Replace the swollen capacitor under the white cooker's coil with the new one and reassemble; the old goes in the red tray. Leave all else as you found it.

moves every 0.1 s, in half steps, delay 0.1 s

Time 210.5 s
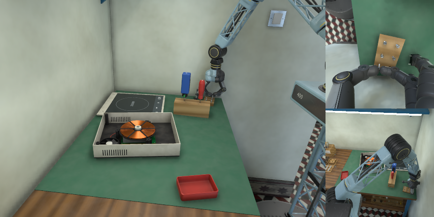C525 R583630577503600506401502515001t500486658i530595676m500510661r470594676e620464523

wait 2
R500496500
R500492500
R500490500
R500490500
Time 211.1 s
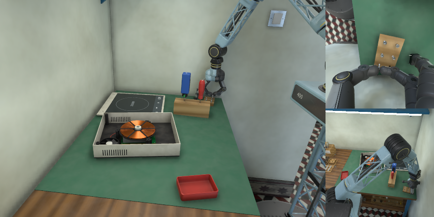C525 R583628577504600506401503515001t500486658i530595676m500510661r470594676e621463523

R500490500
R500490500
hold
hold
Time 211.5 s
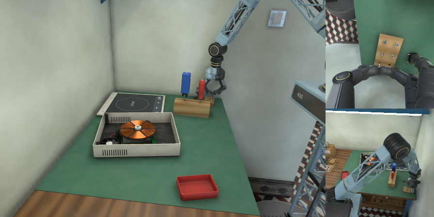C525 R583626577504600506401503515001t500486658i530595676m500510661r470594676e621462522

Rt500507496m500490495
hold
hold
R500504500
R500508503500500503500
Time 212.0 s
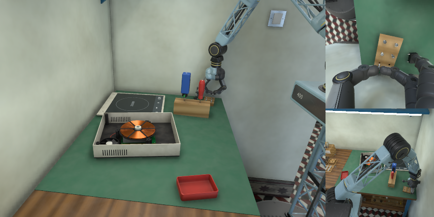C525 R583627577504600506401503515001t500486658i530595676m500510661r470594676e621462522

R501508504
R501508501
R500506500
R500506500
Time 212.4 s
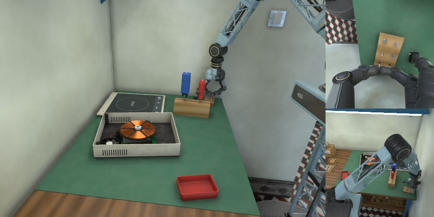C525 R583629578502600506401502515001t500486658i530595676m500510661r470594676e622463523

R500506500
R499506499
R500504500
R500504500
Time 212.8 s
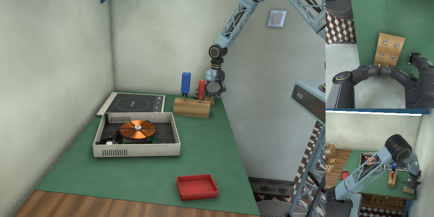C525 R583630578502600506401501515001t500486658i530595676m500510661r470594676e621464524

R500506500
hold
R500498500
hold
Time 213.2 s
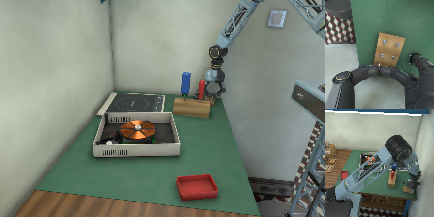C525 R583630578502600506401501515001t500486658i530595676m500510661r470594676e622464524

hold
hold
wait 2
R501496499
R501492499
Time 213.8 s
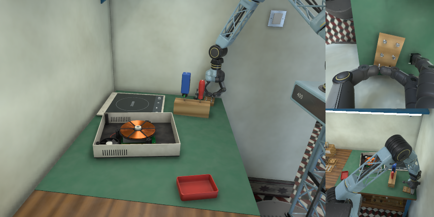C525 R583630578502600506401501515001t500486658i530595676m500510661r470594676e622464524

R500490500
R499488499
R499488499
R500490500
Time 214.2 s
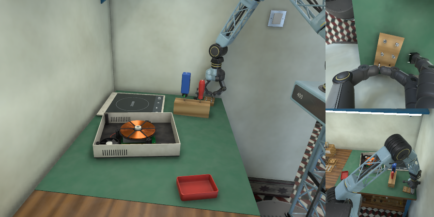C525 R583628578502600506401501515001t500486658i530595676m500510661r470594676e622462523

R500494500
hold
hold
Rm500490494
R501504499
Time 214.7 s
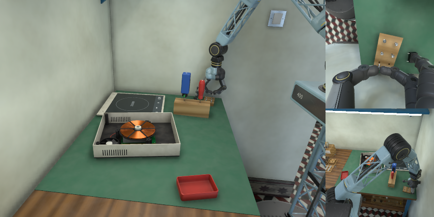C525 R583627578502600506401501515001t500486658i530595676m500510661r470594676e622462522

R500508497
R500510497
R499510499501500499500
R499508499
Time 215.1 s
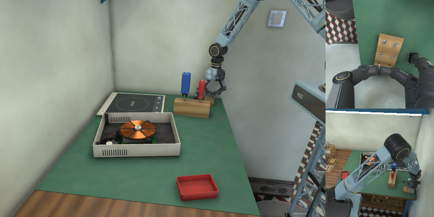C525 R583628578503600506401502515001t500486658i530595676m500510661r470594676e621463523

R499506499
R503506500
R503506500
R500500500
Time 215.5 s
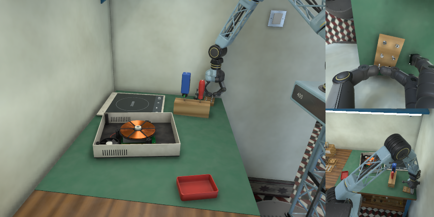C525 R583630577503600507401502515001t500486658i530595676m500510661r470594676e620463523

hold
R500500500
hold
hold
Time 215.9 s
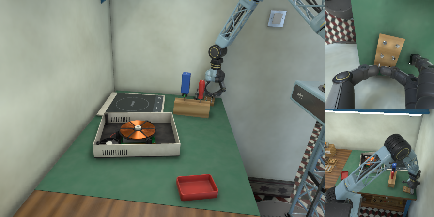C525 R582630577503600507401502515001t500486658i530595676m500510661r470594676e620463523

hold
R500496500
R500492500
R501490499
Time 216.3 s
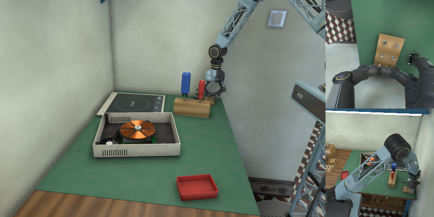C525 R582629577503600507401502515001t500486659i530595676m500510661r470594676e620463523

R501492499
R500492500
R500492500
R500494500
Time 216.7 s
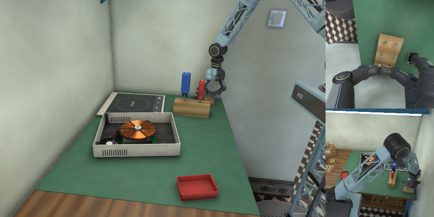C525 R583627577503600507401502515001t500486659i530595676m500510661r470594676e621462522

hold
hold
R500504503
R500508503499500499500
R500510503
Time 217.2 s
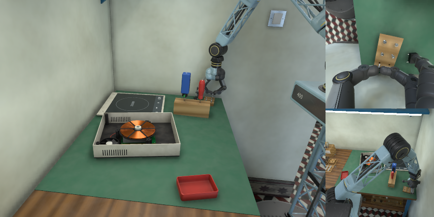C525 R583628578503600506401502515001t500486659i530595676m500510661r470594676e621462522

R500508503
R500504503
hold
hold
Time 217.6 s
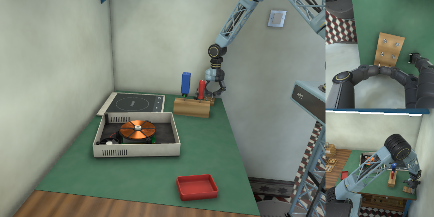C525 R583629578504600506401503515001t500486659i530595676m500510661r470594676e620464523

hold
R503498497500500506500
R504498496501500510500
R506498497502498514500
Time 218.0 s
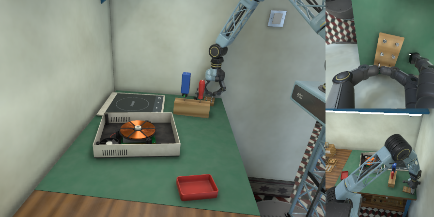C525 R583629578499600507401498515001t500486659i530595676m500510661r470594676e623463524

R503500497502498514500
R503500497
R501502499500500503500
R499500499
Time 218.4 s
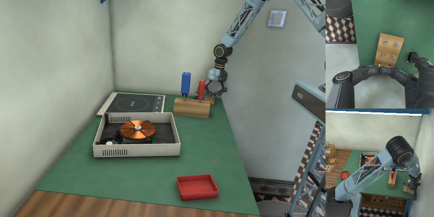C525 R583629578494600507401493514001t500486659i530595676m500510661r470594676e628462525

hold
hold
R500500500
hold
R500502500
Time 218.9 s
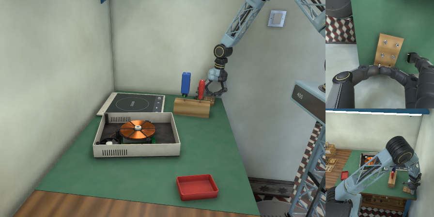C525 R583629578493600507401492514001t500486659i530595676m500510661r470594676e629462525

R500504500
R500504500
R500504500
R499504499
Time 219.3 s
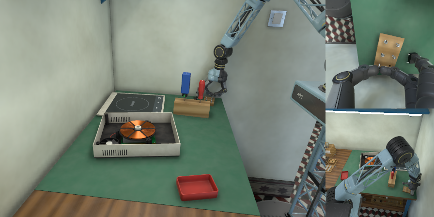C525 R583630578493600507401492514001t500486659i530595676m500510661r470594676e628463525

R499504499
R500504500
R500504500
R500504500
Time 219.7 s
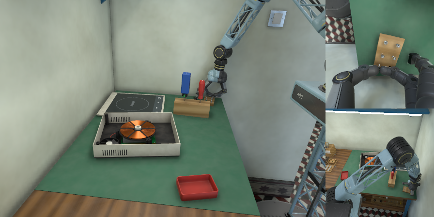C525 R583631578493600507401492514001t500486659i530595676m500510661r470594676e628463526

R500504500
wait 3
Rt500503498m500494497
Rt500499500m500499500
Rm500501500
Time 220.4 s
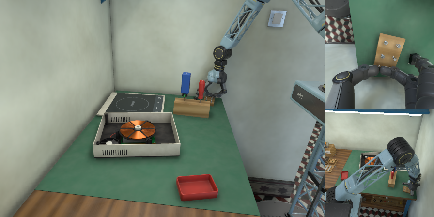C525 R583631578494600507401492514001t500486659i530595676m500510661r470594676e628464526

Rt500499500
Rt500499500m500502500
Rt500496500i500512494m500505500r500513494
Rt500494500i500520489m500507500r500517491
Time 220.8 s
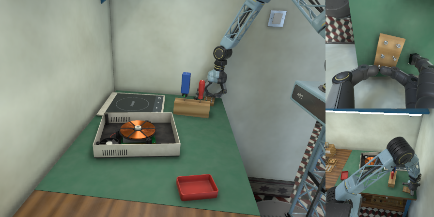C525 R583631578494600507401492514003t500485659i530595676m500511661r470595676e628464526

Rt500496500i500517490r500517490
Ri500515490r500516489
Rt500500499i500511492r500514490
Ri500509493r500510492
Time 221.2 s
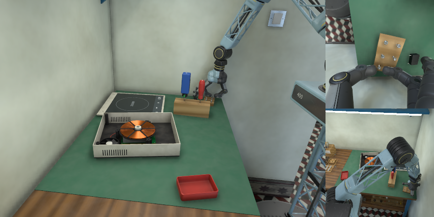C525 R583631578493600507401492514014t500481658i530618662m500518661r470619662e628464526

Ri500506495r500505495
hold
Rr500502498
Ri500501499
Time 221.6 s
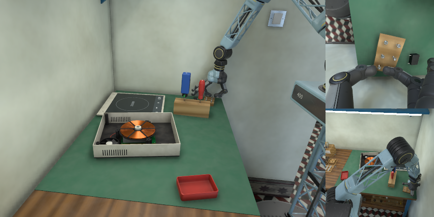C525 R583631578494600507401492514014t500481658i530624657m500518661r470624657e628464526

hold
R500488500t500499500
R499466499
R482452498t500496500m500503499
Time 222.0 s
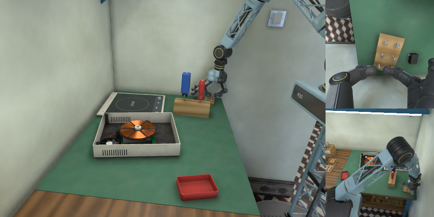C525 R583628578494600507401493514014t500480658i530624657m500518661r470625657e629461525

R455450495500502500500t500493500m500507499
R428448492499504499500t500491501m500510500
R411442488499504499500t500489500m500511500
R403438488499504499500t500488501m500511500
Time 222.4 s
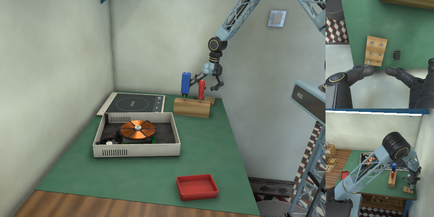C525 R569616576494600507402493517031t500472658i530624657m500527660r470625657e623457518

R401436489499504499500t500488505m500511505
R400438491499504501500t500487511m500512511
R400436491499504501500t500488515m500508513
R400438488500504500500t500488513m500507511
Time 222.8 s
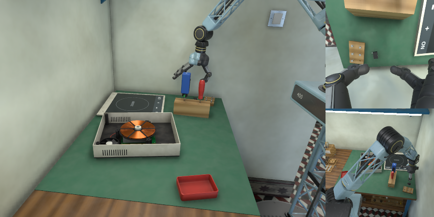C525 R547602574494600506402493520061t500457667i530624657m500541670r470625657e614455512

R398440482500506500500t500489508m500511508e460502477
R398446471t500489504m500513505e459504478
R400454461500504500500t500489501m500513502e455504474
R402464448500504500500t500489500m500512500
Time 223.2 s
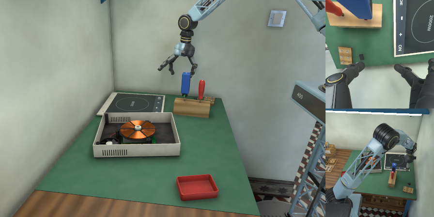C525 R525590568495600506403494524089t500443677i530624657m500555678r470625657e605455506

R404476436499504501500t500489499m500512500
R410486427499506501500t500489499m500512500
R415494418t500488500m500511500
R418498412499504499500t500487500m500511500
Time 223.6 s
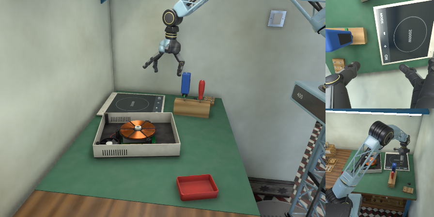C525 R503587550495600505404494527119t500428676i530624657m500571678r470625657e594456499

R421498412499504499500t500491500m500511500
R420500414500504500500t500489500m500511500
R420500414499504501500t500489500m500511500
R418500412499504501500t500486500m500511500
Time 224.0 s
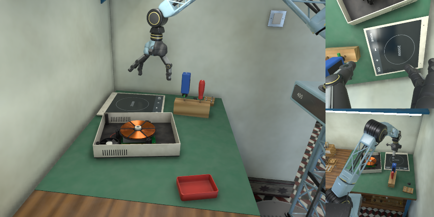C525 R487586533496600504405495530143t500417676i530624657m500583678r470625657e582459490

R420500414499504501500
R420500414500504500500
R421498412500504500500e454528464
R422502411499504501500
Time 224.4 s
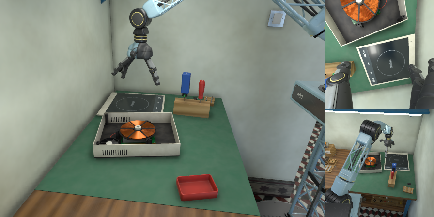C525 R469587514496600504406495534152t500407676i530624657m500591678r470625657e571465481

R427506410499504501500
R443518404499506501500
R467534398499506501500
R499546404499504501500
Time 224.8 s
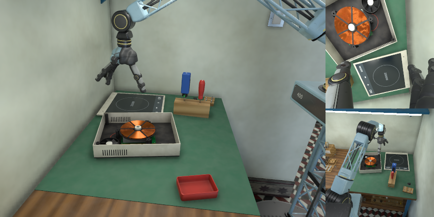C525 R457591493496600503407496538152t500407676i530624657m500591678r470625657e562471471

R531558412499504501500
R554566422499506501500
R564570431
R567566440499504499500
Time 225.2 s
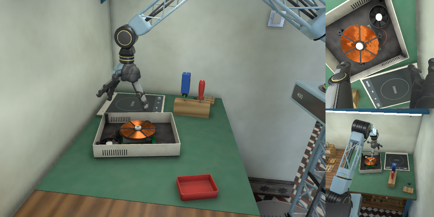C525 R467605475496600502409495541152t500407676i530624657m500591678r470625657e562467464

R561558445
R548546457500502500500
R534534469499502501500
R521520481
